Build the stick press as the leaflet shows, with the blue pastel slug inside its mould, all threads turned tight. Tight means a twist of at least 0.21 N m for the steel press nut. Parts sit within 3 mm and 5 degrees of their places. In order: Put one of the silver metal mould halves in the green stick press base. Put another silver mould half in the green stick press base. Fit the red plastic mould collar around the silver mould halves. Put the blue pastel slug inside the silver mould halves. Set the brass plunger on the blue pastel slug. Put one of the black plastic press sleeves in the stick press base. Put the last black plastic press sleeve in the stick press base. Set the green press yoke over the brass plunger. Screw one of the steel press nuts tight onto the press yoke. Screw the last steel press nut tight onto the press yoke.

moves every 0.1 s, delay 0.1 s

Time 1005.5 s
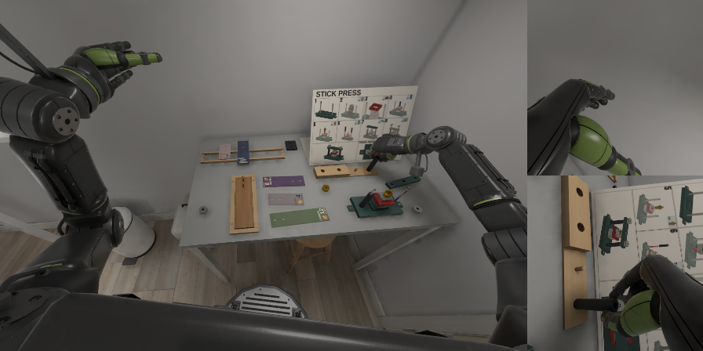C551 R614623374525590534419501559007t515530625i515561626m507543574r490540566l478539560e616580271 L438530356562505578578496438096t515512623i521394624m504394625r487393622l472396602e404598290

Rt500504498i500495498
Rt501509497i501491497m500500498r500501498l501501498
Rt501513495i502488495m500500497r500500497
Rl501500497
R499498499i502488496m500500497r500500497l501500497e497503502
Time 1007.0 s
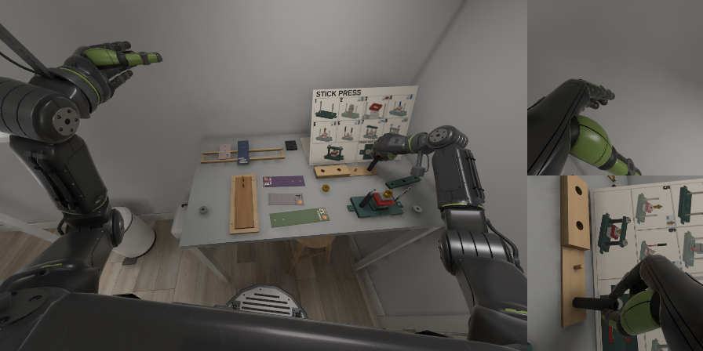C551 R614623374525590535419500558004t515532625i516559626m507544565r490541557l478541552e604594275 L438530356562505578578496438096t515512623i521394624m504394625r487393622l472396602e404598290

R500498499
Rr499501499l500501499
hold
hold
R499495499
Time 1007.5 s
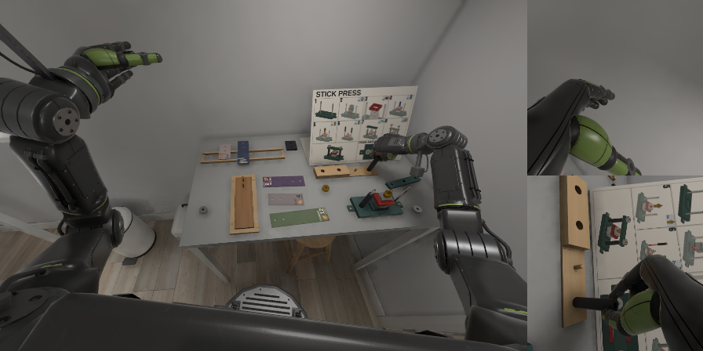C551 R614624374526590534419500559004t515532625i516559626m507545563r490542556l478542551e604594275 L438530356562505578578496438096t515512623i521394624m504394625r487393622l472396602e404598290

R497490499500499500500
R497483498
R499478497
R501473487e505497497
R502469473
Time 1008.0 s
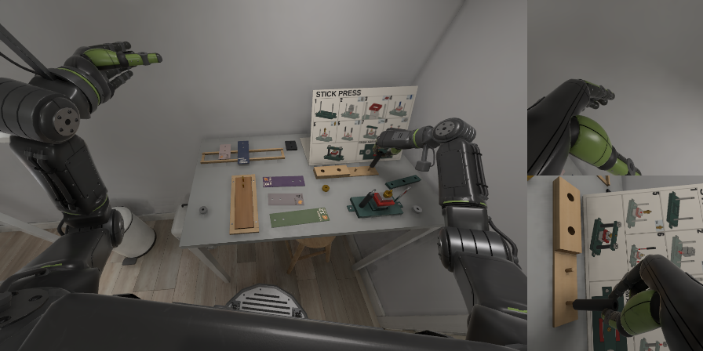C551 R613616373525590535419500558004t515532625i516559626m507545563r490542556l478542551e605592276 L438530356562505578578496438096t515512623i521394624m504394625r487393622l472396602e404598290

R503470462
R504473457
R505475454
R505476454
R504477454
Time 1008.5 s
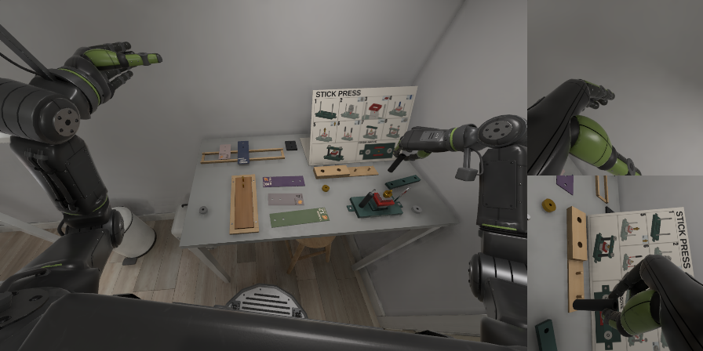C551 R615601352525590535419500558004t515532625i516559626m507545563r490542556l478542551e613594263 L438530356562505578578496438096t515512623i521394624m504394625r487393622l472396602e404598290

R504478454e512500473
R503486461
R502496471
R501500483
hold
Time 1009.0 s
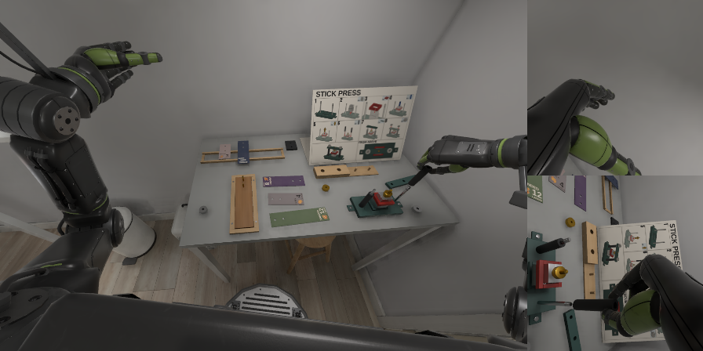C551 R617593333525590536419499559004t515532625i516559626m507545563r490542556l478542551e619595248 L438529357562505578578496438096t515512623i521394624m504394625r487393622l472396602e404598291

hold
hold
R500502499500500501500
R500504498
R499504498500500501500
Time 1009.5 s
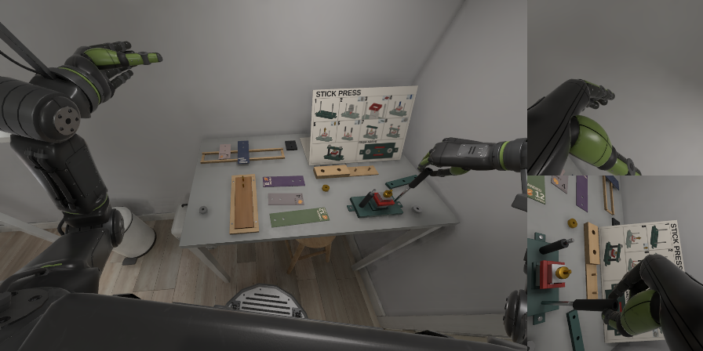C551 R617595332524591535419499559004t515532625i516559626m507545563r490542556l478542551e619595246 L438530357562505578578496438096t515512623i521394624m504394625r487393622l472396602e404598291

R499503499
R499504500
R499503499
R500501499
R500499499
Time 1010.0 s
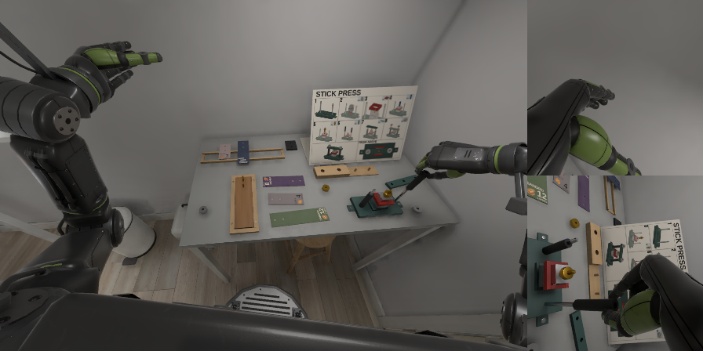C551 R617597332523591535419498559004t515532625i516559626m507545563r490542556l478542551e618597245 L438530357562505578578496438096t515512623i521394624m504394625r487393622l472396602e404598291

hold
hold
R499505499
R499512499
R499520499
R499525499
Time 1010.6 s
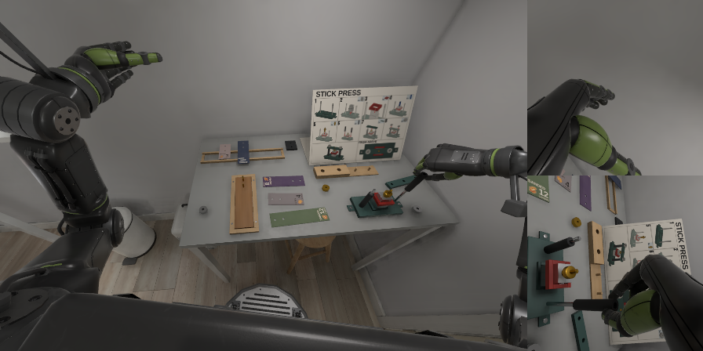C551 R617600332523591535419498559004t515532625i516559626m507545563r490542556l478542551e617598244 L438529357562505578578496438096t515512623i521394624m504394625r487393622l472396602e404598291

R500527499
R500527499
R499527499
R499526499
R500520499
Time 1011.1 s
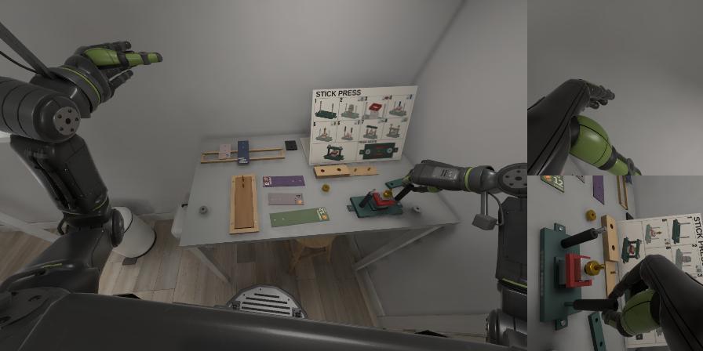C551 R617615332523591535419498559004t515532625i516559626m507545563r490542556l478542551e613604240 L438529357562505578578496438096t515512623i521394624m504394625r487393622l472396602e404598291

R500511499
R499504498
hold
hold
hold
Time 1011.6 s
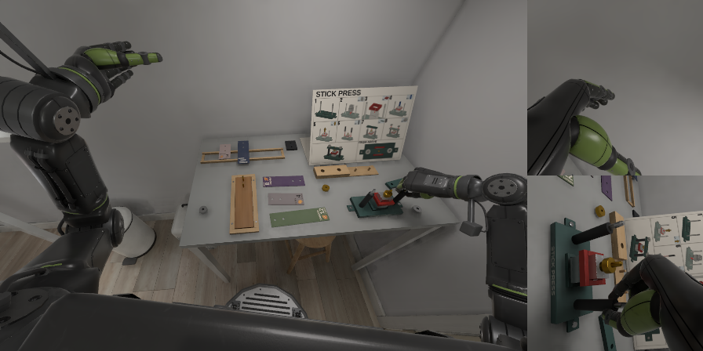C551 R617622332524591535419499559004t515532624i516559626m507545563r490542556l478542551e611606238 L438529357562505578578496438096t515512623i521394624m504394625r487393622l472396602e404598291

Rt501506499i501493498
Rt501500500i500500501
Rt500498500i500502500
R500497500t500496500i500504500
R500487500t500490499i499511498m500500502r500499502l500499501
R499475499i499511499m500497504r501497503l501497503
R499469499t500496500i499507500m500499507r500499506l501498506e506491510
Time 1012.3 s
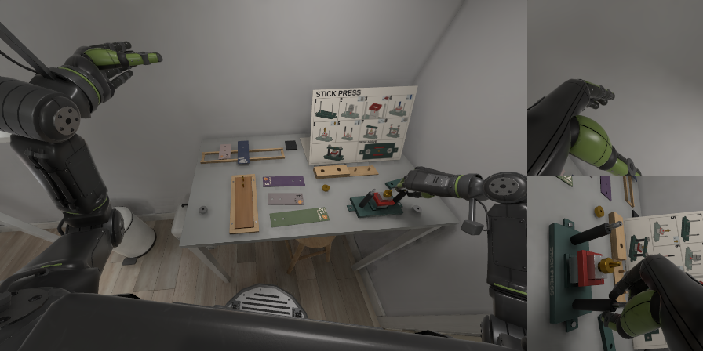C551 R617620332523591535419499559011t515528625i515563626m507545563r490542556l478542551e611606238 L438530357562505578578496438096t515512623i521394624m504394625r487393622l472396602e404598291

R500471499i500501500r500499504l501499504
R500482499m499500506r500500503l500500503
R499493499m499500502r500500502l500500502
Rm500500502r500500502
Rm500500502r500500502l500500502
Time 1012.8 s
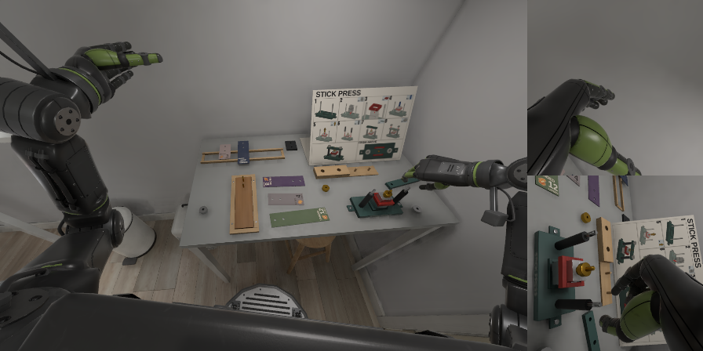C551 R617609332523591535419499559018t515523625i515570625m506543571r490540563l478540557e614602242 L438530357562505578578496438096t515512623i521394624m504394625r487393622l472396602e404598291

Rr500500502
Rt500497501i500505501m499500506
Rt500486502i502514502m499502520l501500501
Rt500474500i505527501m498529545
Rt501471498i505529498m499553546r500500501
Rt500477497i506519498m501555531
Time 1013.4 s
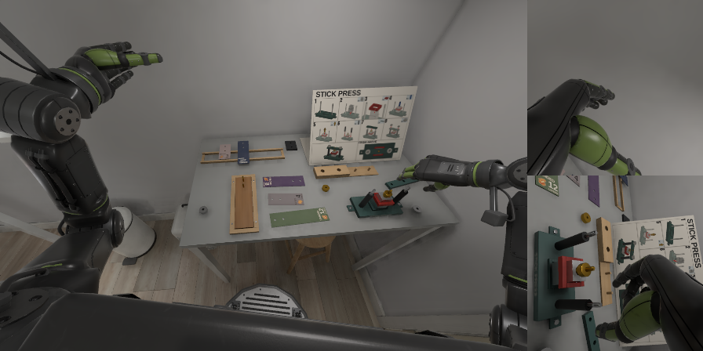C551 R617609332523591535419499559051t515506626i518590627m505553607r490540565l479540559e614602242 L438530357562505578578496438096t515512623i521394624m504394625r487393622l472396602e404598291

Ri505511497m502537509
Rt500494499m502519500
hold
hold
R507498507499502501500t500506501i500496500m500494500
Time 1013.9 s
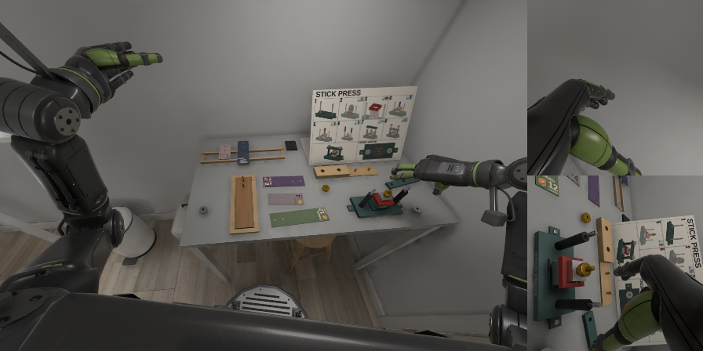C551 R617609332523591535419499559096t515488623i524603625m507606625r490540566l479540559e614602242 L438530357562505578578496438096t515512623i521394624m504394625r487393622l472396602e404598291

R515499517497505502500t500513501i500489500m500488500
R523509526493513505500t500516501m500488500
R528520531490522509500t500513500m500488500
R529523532489526512500t500506500i500493499m500489500
R529524531489527513500t500505500i500496500m500495500
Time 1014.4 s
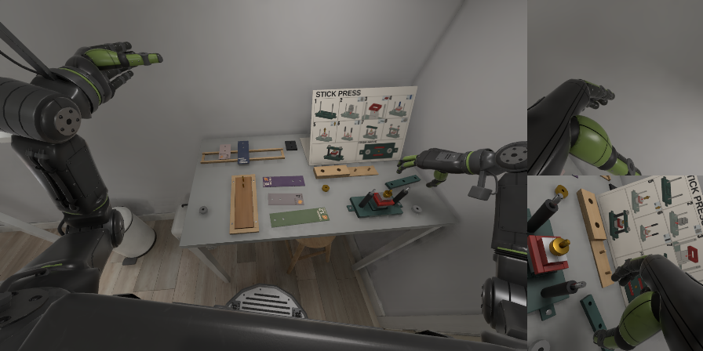C551 R628615344520597517436499576071t515505624i524591625m507591625r490540566l479540559e615598252 L438530357562505578578496438096t515512623i521394624m504394625r487393622l472396602e404598291

R528525530491527513500i500495500m500496500
R527526528493525513500t500504500i501500500m500499500
R521526522496518509500t500502500i500498500m500498500
R514523515499510505500t500504500i500498500m500498500
R507514507500504501500t499500500m500499500
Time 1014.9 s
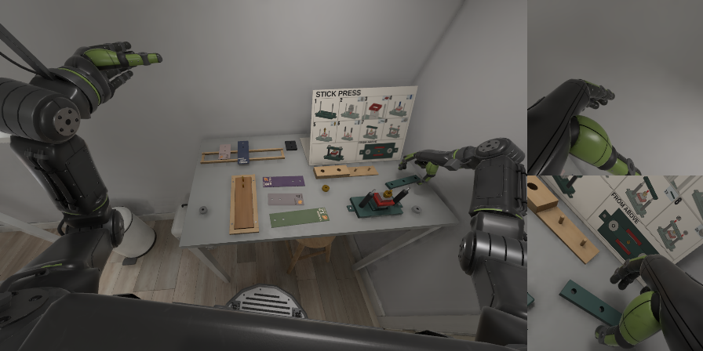C551 R641630357500600498471502596061t515509624i524586625m506585625r490540566l479540559e611589272 L438530356562505578578496438096t515512623i521394624m504394625r487393622l472396602e404598290

Rt500499500
R499500499
Rt500499500
R499500499t500505500i500495500m500495500
R499506499
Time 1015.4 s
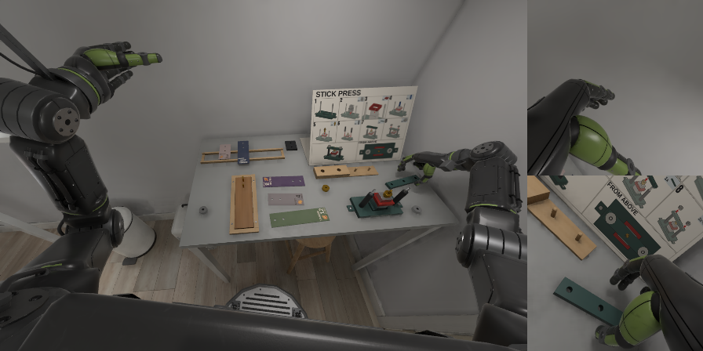C551 R642632358500600498473502596060t515509624i524585625m506584625r490540566l479540559e610587275 L438530356562505578578496438096t515512623i521394624m504394625r487393622l472396602e404598290

R499513499t500505500i500495500m500495500
R499515499t500504500i500495500m500495500
R499513499501500500500t500504500i500495500m500495500
R499509499t500504500i500495500m500495500
R499506499t500504500i500495500m500495500
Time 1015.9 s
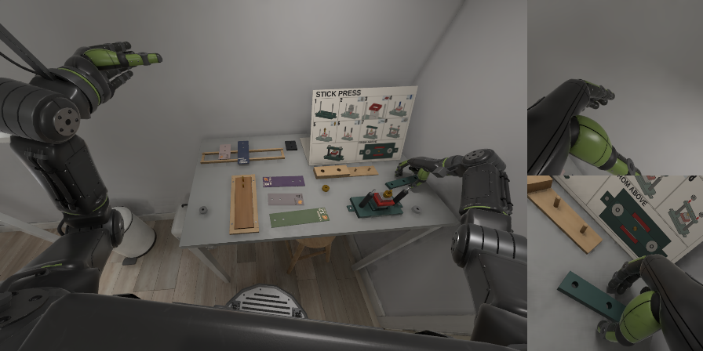C551 R642640358500600499473501596045t515516624i524576625m506576625r490540566l479540559e609588275 L438530356562505578578496438096t515512623i521394624m504394625r487393622l472396602e404598290

R499502500t500504500i500495500m500495500
Rt500504500i500495500m500495500
Rt500504500i500495500m500495500
Rt500504500i500495500m500495500
Rt500505500i500495500m500495500
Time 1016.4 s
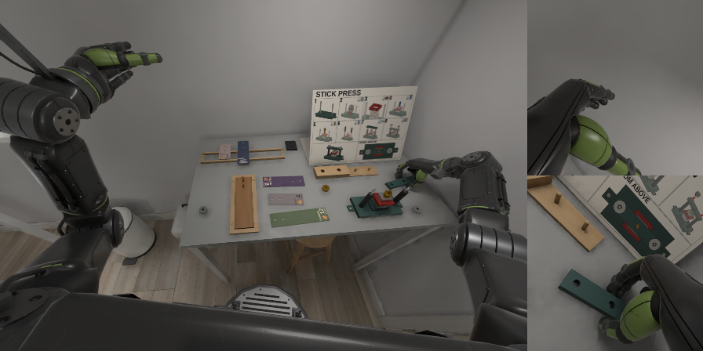C551 R642641358500600499473501596032t515521624i524569625m506568625r490540566l479540559e608588276 L438530356562505578578496438096t515512623i521394624m504394625r487393622l472396602e404598290

Rt500505500i500495500m500495500
Rt500505500i500494500m500499500
Rt500505500i500499500
Rt500507498i499496498m500496498
Rt501515496i499493497m500492497r500500497l500500498
Rt502522493i498488496m499488495
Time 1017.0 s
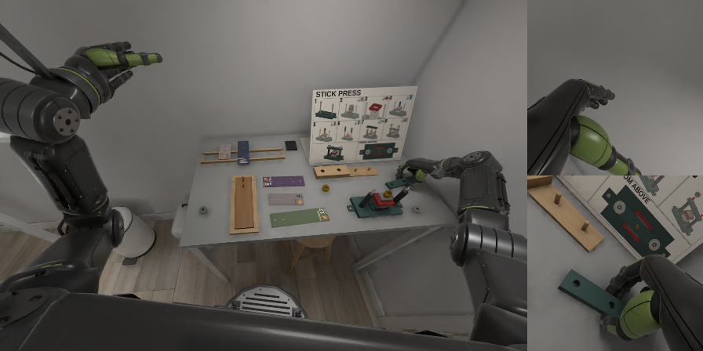C551 R642641358500600499473501596024t515526625i524565625m506565625r490540566l479540559e608588276 L438530356562505578578496438096t515512623i521394624m504394625r487393622l472396602e404598290

Rt502521494m499489496r500500497l501500497
R499498499r500500497
R498492499i499489497l501501498
R497482498r500500497l500500498
R493468494
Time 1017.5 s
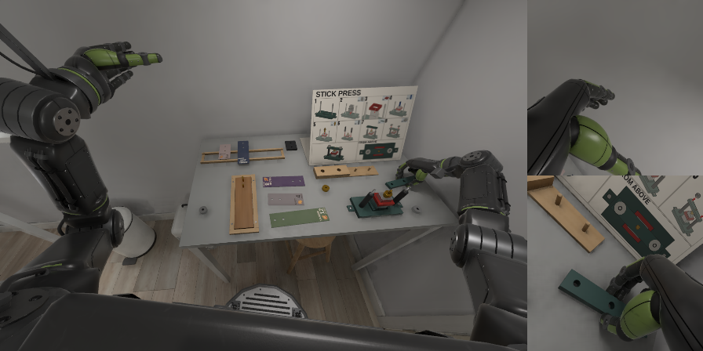C551 R642640358500600499473501596023t515526624i523564625m506564625r490540561l479540555e608589275 L438530356562506578578496438096t515512623i521394624m504394625r487393622l472396602e404598290

R486457489500502500500r500501497l500500498
R477455483500504500500
R470459479500505500500
R466465476500506500500t502522493r500501498l500501498
R463469474500507501500e498516481
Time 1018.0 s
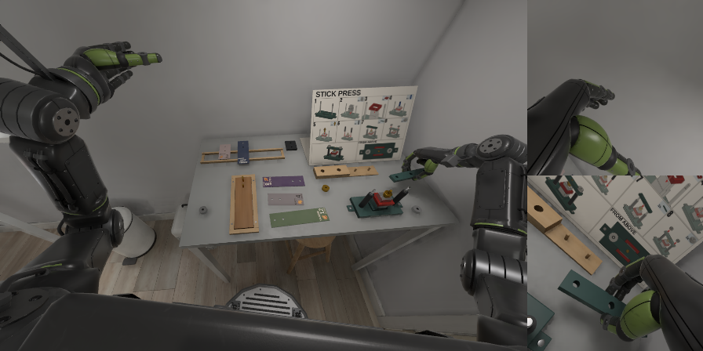C551 R631619351501600499479501598023t515526624i524564625m506564625r490541558l479540553e611595264 L438530356562505578578496438096t515512623i521394624m504394625r487393622l472396602e404598290

R462472473500507501500
R461474473499507501500t502521494r499501499l500501499
R460478473499506501500
R460484473500504500500
R469497478500502500500
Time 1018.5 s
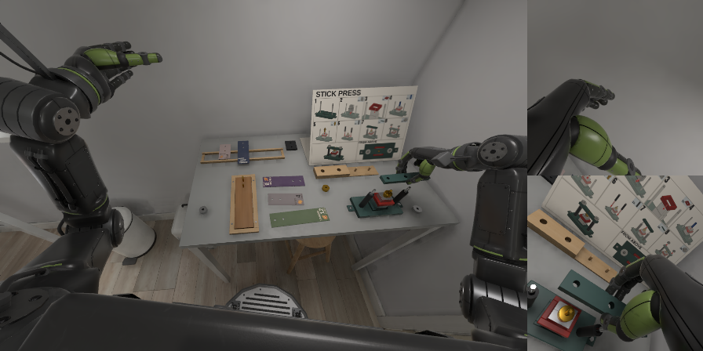C551 R610606337500600500492500600022t515526624i524564625m506564625r490542556l478542551e610603254 L438530356562505578578496438096t515512623i521394624m504394625r487393622l472396602e404598290

R480508485
R490508493
hold
hold
hold
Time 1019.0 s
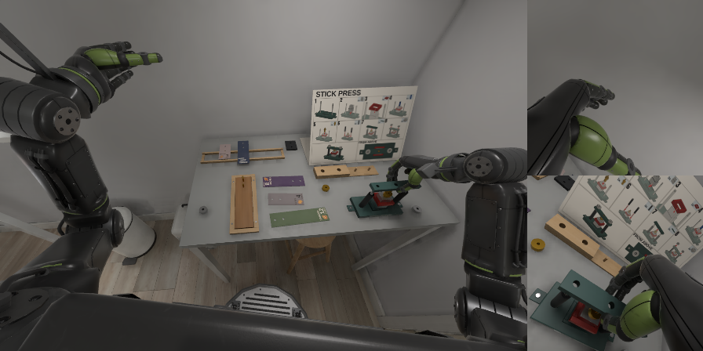C551 R603609332500600500493500600022t515526624i524564625m506564625r490542556l478542551e607607249 L438530357562505578578496438096t515512623i521394624m504394625r487393622l472396602e404598291

R500500499499500500500
R500502499
R500503499
R500503499
R500502499
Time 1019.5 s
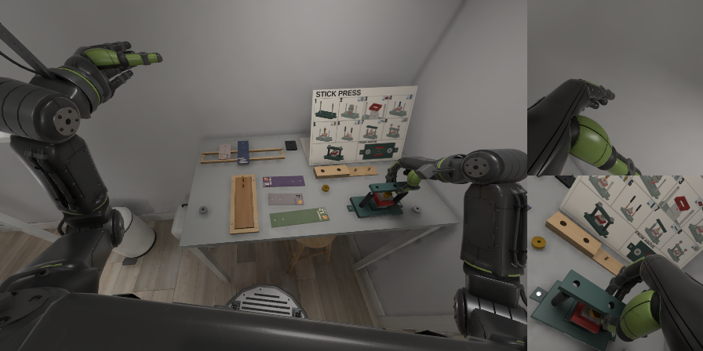C551 R603611332500600499493501600022t515526624i524564625m506564625r490542556l478542551e607607249 L438530356562505578578496438096t515512623i521394624m504394625r487393622l472396602e404598291

R499501499
R499500499
hold
hold
R500500499
R500503499
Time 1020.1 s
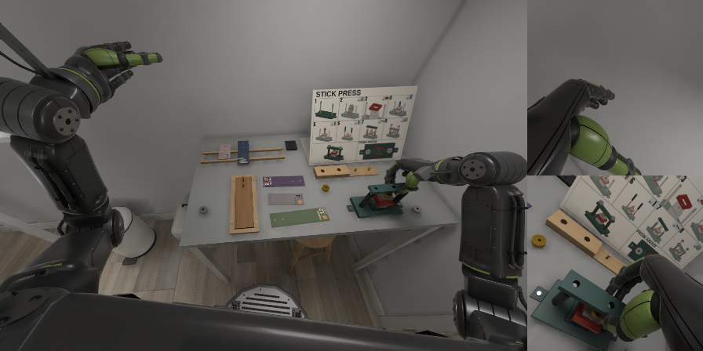C551 R603612332500600499493501600022t515526624i524564625m506564625r490542556l478542551e607608248 L438530357562505578578496438096t515512623i521394624m504394625r487393622l472396602e404598291

R499505498
R499506498
R499506499
R499505499
R499503499
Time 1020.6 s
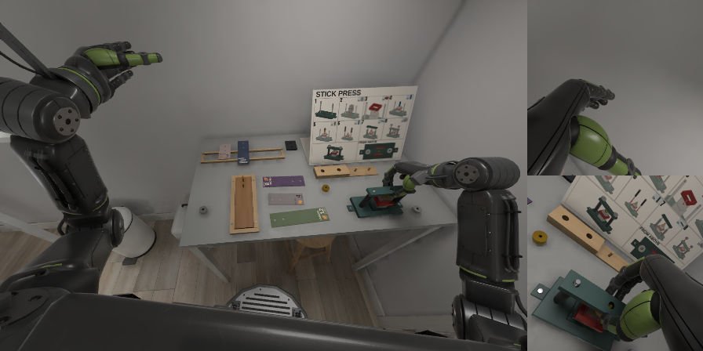C551 R603616332500600499493501600022t515526624i524564625m506564625r490542556l478542551e606609246 L438530357562505578578496438096t515512623i521394624m504394625r487393622l472396602e404598291

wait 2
R500499499t501516495i499492497m500492497r500501500
Rt500506499i500497499m500497499
Rt500499500i500501500m500501500r500499500
R500497499t500497500i500503500m500503500r500499500
R501487499t500496500i500505500m500505500
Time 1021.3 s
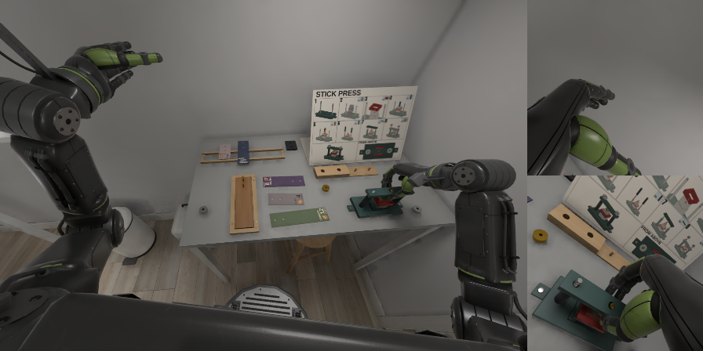C551 R603617332500600499493501600025t515524625i524565625m506565625r490542556l478542551e606610246 L438530357562505578578496438096t515512623i521394624m504394625r487393622l472396602e404598291

R504477498t500484500i500518500m500518500r500499504l501498502
R520479496t500486500i500517500l500499503e509490507
R537487495t500490500r500499508l501498506
R548496493500500501500l500499504
R552503492
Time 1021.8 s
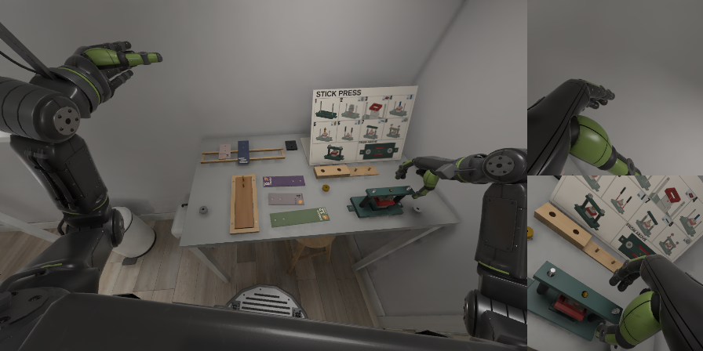C551 R615609330500600499493501600058t515510625i524583625m506583625r490540562l478540555e610605248 L438530357562505578578496438096t515512623i521394624m504394625r487393622l472396602e405598291

R552511492r500500502l500500502
R547518493r500500502
R531530495
R515538497l501500501
R504537499
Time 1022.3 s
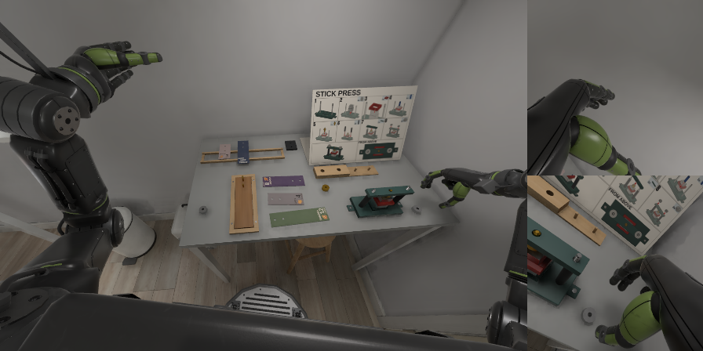C551 R638621327499600498493501600059t515510625i524584625m506583625r490540566l478540558e614602243 L438529357562505578578496438096t515512623i521394624m504394625r487393622l472396602e404598291

R500531499
R499517499l500500501
R499505499
R499499499501500500500
hold
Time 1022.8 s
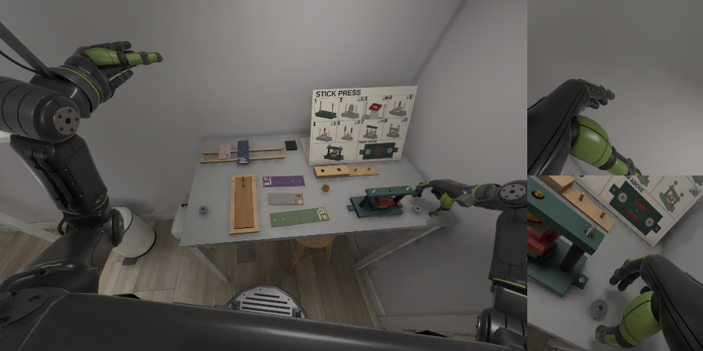C551 R638632327499600499493501600059t515510625i524584625m506583625r490540566l479539559e611606240 L438529357562505578578496438096t515512623i521394624m504394625r487393622l472396602e404598291

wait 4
R499498500
hold
hold
hold
R499507499500498500500t500505500i500495500m500495500
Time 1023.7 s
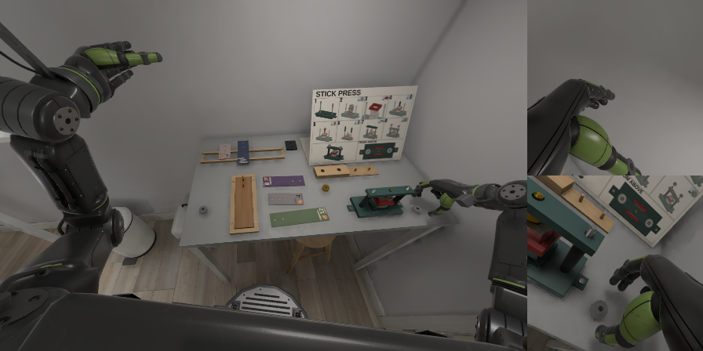C551 R638632327499600499493501600059t515510625i524584625m506583625r490540566l479539560e611606240 L438529357562505578578496438096t515512623i521394624m504394625r487393622l472396602e404598291

R499515499500496499500
R499516499500496499500i500495500m500495500
R500513499500497500500t500504500i500495500m500495500
R499510499500498500500t500504500i500495500m500495500
R499506500t500504500i500495500m500495500
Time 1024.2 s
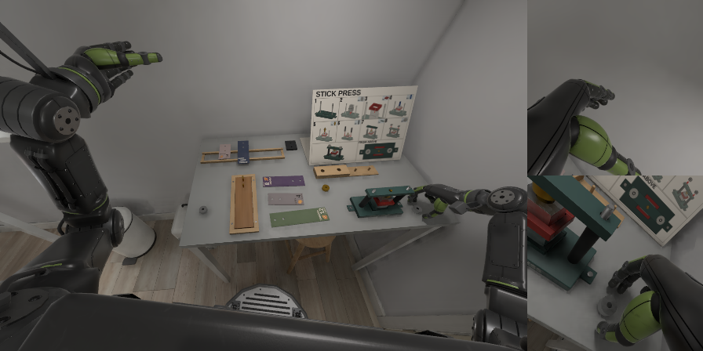C551 R638639327500600499487501599046t515515625i524577625m506577626r490540566l479539560e610607240 L438529357562505578578496438096t515512623i521394624m504394625r487393622l472396602e404598291

R499502499t500504500i500495500m500495500
Rt500504500i500495500m500495500
Rt500505500i500495500m500495500
Rt500505500i500495500m500495500
Rt500505500i500495500m500495500
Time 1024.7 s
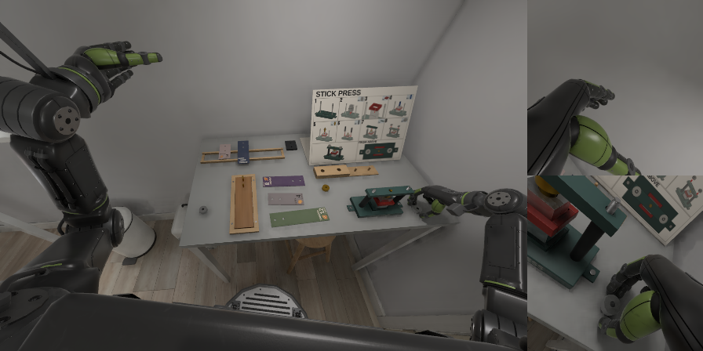C551 R638641327500600499487501599032t515521625i524569625m506569626r490540566l479539560e609608240 L438529357562505578578496438096t515512623i521394624m504394625r487393622l472396602e404598291

Rt500505500i500495500m500495500
Rt500505500i500495500m500494500
Rt500506500i500495500m500494500
Rt500501500i500499500m500499500
Rt500507498i499498499m500498498r500500499l500500499
Rt501513496i499496498m500495497r500500497l500500497
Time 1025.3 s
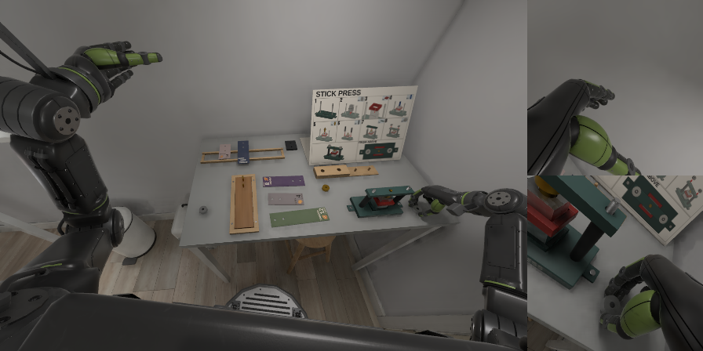C551 R638640327500600499487501599022t515526625i524563626m506563626r490540566l479539560e609608240 L438529357562505578578496438096t515512623i521394624m504394625r487393622l472396602e404598291

Rt501516496i499493498m500493497l501500497
R500497500t501514496r500500497
R499486500t501514496i499492498m500492497r500500497l501501498
R499473499l501500498e504494505
R498459500r500500497l500500498
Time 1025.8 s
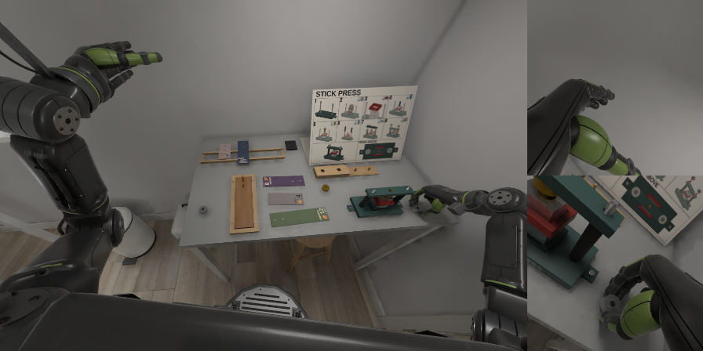C551 R638638327500600499487501599019t515528624i524564625m507563625r490540563l479540556e610607240 L438529357562505578578496438096t515512623i521394624m504394625r487393622l472396602e404598291

R495451501500498500500r500500497l500500498
R488452502500490500500
R481460503500482500500m499493497r500501497l500501498
R482473503500474500500
R487485502500468501500
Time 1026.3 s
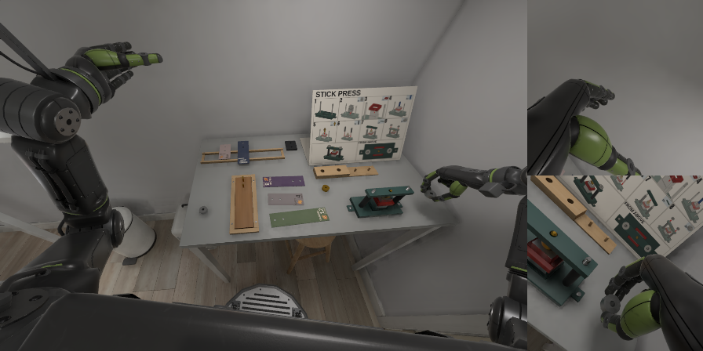C551 R634616329500600499473501596019t515528624i524563625m507563625r490540559l479540553e615600245 L438530357562505578578496438096t515512623i521394624m504394625r487393622l472396602e404598291

R490491501500466501500r500501498l500501498
R491493501500466500500
R491494501500466500500e509475518
R491494500500467500500r499502499e512470516
R493495500500467500500e508470518
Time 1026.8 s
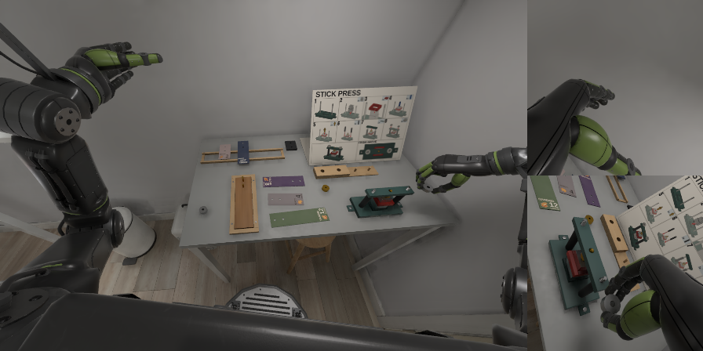C551 R628611330500600499421501561019t515528624i524563625m506562625r490542556l478542551e620588255 L438530357562505578578496438096t515512623i521394624m504394625r487393622l472396602e404598290

R494495500500467500500e503472523
R494495501500467500500e499474525
R494495501500467500500e496475525
R494496500501470500500e495479523
R494496500501472500500e495477519
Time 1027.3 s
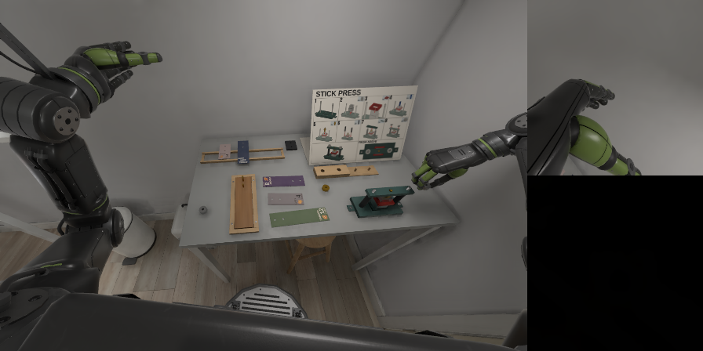C551 R625608330501600499400501503019t515528624i524563625m506562625r489543556l478542551e622573267 L438529356562505578578496438096t515512623i521394624m504394625r487393622l472396602e404598291

R493497500500473499500e497471518
R494496501500474499500e495470517
R494497500500474500500e493471518
R493498500500473500500e491473518
R492498500500471499500e489477518
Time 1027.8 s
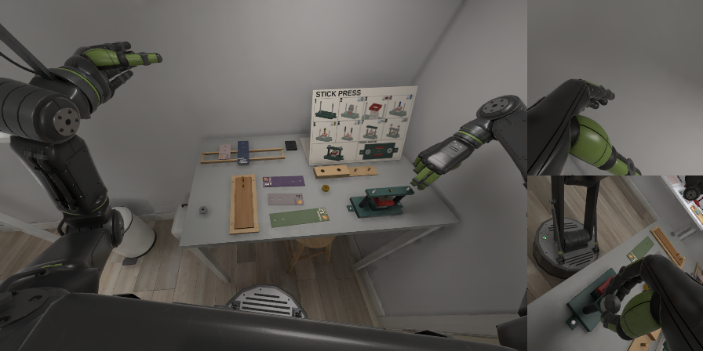C551 R622607331502600501412502453019t515528624i524563625m506562625r489543556l478542551e619559276 L438530356562505578578496438096t515512623i521394624m504394625r487393622l472396602e404598290

R491500499499474500500e489483516
R490503500499481500500
R493504500499489500500
hold
R499500498500499500500
